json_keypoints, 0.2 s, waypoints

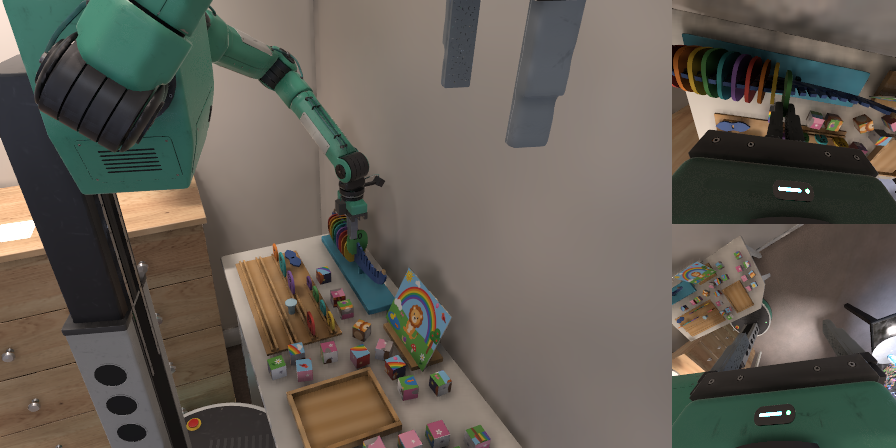R 420 -550 800, 0 0 -100, 0 -100 0, 110. L 452 315 149, 1 0 -100, 25 -97 0, 5. Base. Camera 292 -847 889, 8 85 -52, 99 -11 -2
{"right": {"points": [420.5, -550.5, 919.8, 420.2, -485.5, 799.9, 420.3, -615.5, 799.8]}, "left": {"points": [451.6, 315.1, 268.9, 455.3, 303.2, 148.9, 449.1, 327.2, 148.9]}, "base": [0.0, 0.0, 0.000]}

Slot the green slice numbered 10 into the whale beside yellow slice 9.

{"right": {"points": [420.5, -550.4, 920.1, 420.1, -485.3, 800.1, 420.2, -615.3, 800.0]}, "left": {"points": [452.8, 315.9, 265.0, 455.7, 306.0, 145.0, 450.7, 325.4, 144.9]}, "base": [0.1, -0.1, -0.001]}
